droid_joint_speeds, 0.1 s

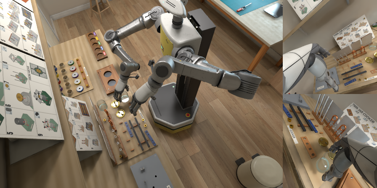R joints 68 24 -81 120 33 -79 76, 501 130 917, 0 0 -100, 80 60 0, 87, tips 10 0 134, 25 102 136, 6 103 135, -11 103 131. L joints 62 126 -30 135 104 -74 57, 423 441 1286, 0 0 -100, -96 -26 0, 104, tips 9 10 133, 25 -112 135, 6 -113 135, -11 -113 131. Torso joints 726. Base. Camera 495 854 2061, -9 -51 -85, -95 30 -8

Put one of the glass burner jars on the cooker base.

[-0.01, -0.01, -0.01, -0.01, -0.01, 0.00, 0.00, 0.17, 0.000, 0.000, 0.000, 0.000, 0.000, 0.000, 0.000, 0.000, 0.000, 0.000, 0.000, 0.000, 0.00, 0.00, 0.00, 0.00, 0.00, 0.00, 0.00, 0.00, 0.000, 0.000, 0.000, 0.000, 0.000, 0.000, 0.000, 0.000, 0.000, 0.000, 0.000, 0.000, 0.000, 0.000, 0.000, 0.00]
